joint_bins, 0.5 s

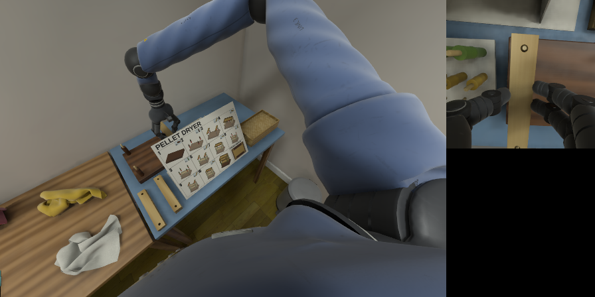R joints 106 12 -115 99 -65 12 63, 733 65 901, -1 2 -100, -39 92 2, 30, tips 0 -26 176, 15 26 177, -15 26 178. Torso joints 674. Base. Camera 128 -27 1482, 57 -20 -80, -33 -94 0

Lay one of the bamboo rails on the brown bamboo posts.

125 128 127 127 129 125 128 26 128 128 128 128 128 128 128 128 128 128 128 128 128
